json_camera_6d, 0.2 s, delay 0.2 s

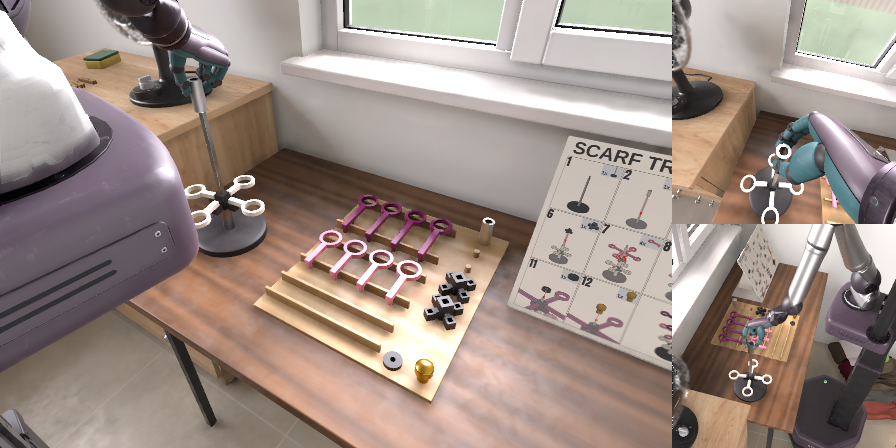R -244 -240 705, -31 52 79, 67 -47 58, 15, tips 15 32 125, 23 60 125, 6 63 125, -10 43 56, -22 42 50. Base. Camera 563, -3 -79 -61
{"arm": {"position": [-0.244, -0.240, 0.705], "rotation": [-0.677, -0.708, 0.199, 0.665, -0.474, 0.577], "gripper": 0.015, "thumb": [0.015, 0.032, 0.125], "index": [0.023, 0.060, 0.125], "middle": [0.006, 0.063, 0.125], "ring": [-0.010, 0.043, 0.056], "little": [-0.022, 0.042, 0.050]}, "base": [0.000, 0.000, 0.000]}

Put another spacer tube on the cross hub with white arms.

{"arm": {"position": [-0.243, -0.196, 0.738], "rotation": [-0.677, -0.709, 0.199, 0.666, -0.474, 0.576], "gripper": 0.000, "thumb": [0.014, 0.043, 0.121], "index": [0.022, 0.057, 0.124], "middle": [0.006, 0.056, 0.122], "ring": [-0.010, 0.044, 0.056], "little": [-0.021, 0.042, 0.050]}, "base": [0.000, 0.000, 0.000]}
